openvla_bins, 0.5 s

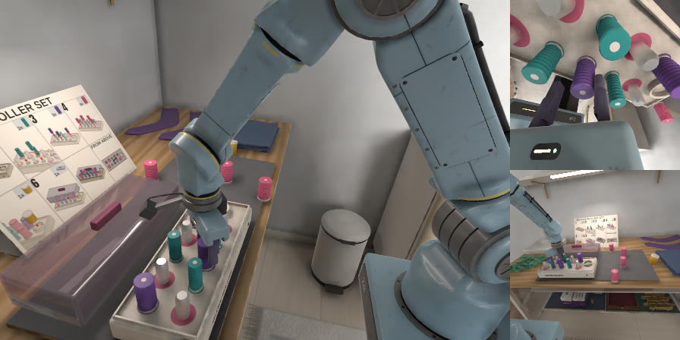R -102 134 572, -8 87 49, -48 -46 74, 49. Base. Camera 523, 7 -87 -50

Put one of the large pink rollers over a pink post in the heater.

144 82 148 129 114 119 172 128 128 128
